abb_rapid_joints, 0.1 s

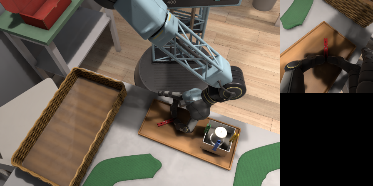R joints 32 66 55 119 -96 85 -116, 627 -56 18, 10 -61 -78, -96 -28 9, 6, tips 0 -17 158, 30 112 167, 0 12 160, -30 112 167. Torso joints 512. Camera 1000 -106 889, -49 -9 -87, -3 100 -9
MoveAbsJ [32.0,65.7,54.8,119.1,-96.4,84.9,-115.8], vmax, fine, tool0;
g_MoveTo 5.6;
Set_thumb [0.0,-16.6,157.6];
Set_index [30.3,111.6,167.1];
Set_middle [0.0,12.3,159.7];
Set_ring [-30.3,111.7,167.3];
Set_torso [512.0];

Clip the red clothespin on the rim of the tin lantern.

MoveAbsJ [32.2,65.0,55.1,119.3,-95.8,84.9,-116.1], vmax, fine, tool0;
g_MoveTo 0.0;
Set_thumb [0.0,-13.3,156.3];
Set_index [30.3,105.2,171.0];
Set_middle [0.0,9.0,157.7];
Set_ring [-30.3,106.3,170.3];
